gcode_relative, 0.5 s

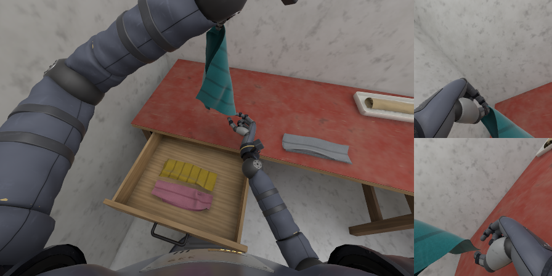R 584 -108 927, 76 65 3, 65 -76 0, 14, tips 16 27 123, 16 67 124, 7 44 73, -10 40 65, -21 39 59. L 583 -27 1260, 53 1 -85, -85 -2 -53, 0, tips 16 -43 124, 17 -53 125, 6 -45 63, -10 -43 56, -22 -42 51. Base. Head 0 54. Camera 123 0 1425, 58 0 -81, 0 -100 0

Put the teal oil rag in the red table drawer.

T1 G91 G1 X15.8 Y12.7 Z7.8 A0.0 B0.0 C0.0 S20.7
T1 M100 (thumb) -0.6 -9.6 1.5
T1 M100 (index) -0.6 10.1 1.1
T1 M100 (middle) 0.0 0.0 2.1
T1 M100 (ring) 0.0 0.0 2.1
T1 M100 (little) -0.1 0.0 2.2
